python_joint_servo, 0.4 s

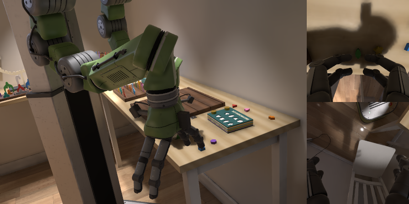R joints 27 -30 85 52 127 138 27, 415 -368 120, -1 0 -100, 29 96 0, 126, tips 19 -94 133, 18 94 134, -18 95 134, -18 -94 134. L joints -38 -37 55 79 48 -122 -145, 294 0 -3, -7 -7 -99, 70 -72 0, 26, tips 19 21 130, 18 -21 131, -18 -20 130, -18 20 130. Torso joints 718. Base. Camera 593 -839 454, -36 87 -34, 93 33 -16
right.servo_j([0.470, -0.525, 1.490, 0.915, 2.223, 2.411, 0.477])
right.gripper.move(0.126)
right.move_thumb(0.019, -0.094, 0.133)
right.move_index(0.018, 0.094, 0.134)
right.move_middle(-0.018, 0.095, 0.134)
right.move_ring(-0.018, -0.094, 0.134)
left.servo_j([-0.659, -0.647, 0.965, 1.385, 0.836, -2.126, -2.534])
left.gripper.move(0.026)
left.move_thumb(0.019, 0.021, 0.130)
left.move_index(0.018, -0.021, 0.131)
left.move_middle(-0.018, -0.020, 0.130)
left.move_ring(-0.018, 0.020, 0.130)
torso.move(0.718)
base.move(0.000, 0.000, 0.000)

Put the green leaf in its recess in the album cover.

right.move_middle(-0.018, 0.094, 0.134)
right.move_ring(-0.018, -0.094, 0.133)
left.servo_j([-0.658, -0.632, 0.940, 1.374, 0.817, -2.094, -2.548])
left.move_ring(-0.018, 0.020, 0.131)
